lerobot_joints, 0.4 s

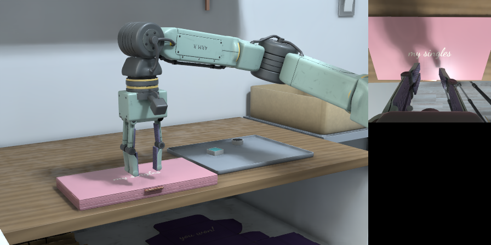R joints 2 101 -79 100 -77 98 -79, 554 375 60, 0 0 -100, -3 -100 0, 44. Torso joints 550. Base. Camera -332 812 345, 84 -50 -20, -52 -86 -1
{"j1.pos": 2.5, "j2.pos": 101.5, "j3.pos": -79.3, "j4.pos": 99.9, "j5.pos": -76.6, "j6.pos": 98.3, "j7.pos": -78.7, "grip.pos": 36, "t1.pos": 549.9, "forward.pos": 0.0, "left.pos": 0.0, "turn_left.pos": 0.0}

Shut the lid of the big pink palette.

{"j1.pos": 0.4, "j2.pos": 107.3, "j3.pos": -73.1, "j4.pos": 100.9, "j5.pos": -69.2, "j6.pos": 102.4, "j7.pos": -72.7, "grip.pos": 84, "t1.pos": 550.2, "forward.pos": -0.2, "left.pos": -0.3, "turn_left.pos": 0.0}
